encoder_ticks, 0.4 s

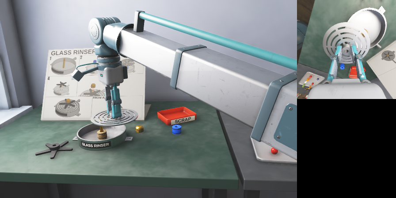R joints 10 105 161 160 0 -105 -78, 796 -127 114, 0 0 -100, 93 -37 0, 26. Torso joints 514. Base. Camera 270 370 362, 59 -75 -29, -79 -61 -6
2158,3239,161,160,2047,859,1163,26,514,0,0,2048

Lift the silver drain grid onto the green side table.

2165,3214,118,117,2047,882,1156,0,514,0,0,2048
